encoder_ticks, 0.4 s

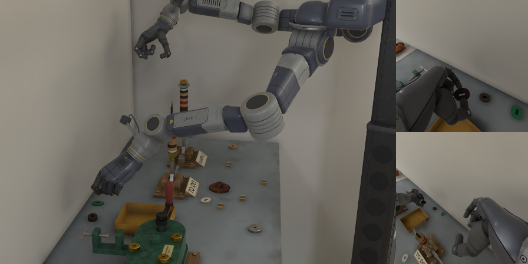R joints -26 96 -54 4 92 -70 -12, 605 226 396, -37 34 -87, 68 73 0, 24, tips 16 20 107, 17 74 107, 7 44 74, -10 40 66, -21 39 59. L joints 83 64 -99 68 27 -46 100, 503 606 106, 40 -7 -91, -18 -98 -1, 14, tips 17 -27 107, 17 -65 108, 7 -45 62, -10 -42 56, -22 -42 51. Torso joints 659. Base. Camera -416 1642 782, 48 -81 -34, -85 -52 1
1758,3136,1430,2094,3093,1257,1911,24,16,20,107,17,74,107,7,44,74,-10,40,66,-21,39,59,2991,2772,926,2825,2359,1529,3186,14,17,-27,107,17,-65,108,7,-45,62,-10,-42,56,-22,-42,51,659,0,0,2048

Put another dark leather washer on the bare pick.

1758,3134,1429,2096,3092,1258,1911,24,16,20,107,17,74,107,7,43,73,-10,40,66,-22,39,59,3079,2843,900,3064,2446,1490,3088,0,17,-31,104,19,-58,106,7,-45,62,-11,-42,56,-22,-42,51,660,0,0,2048
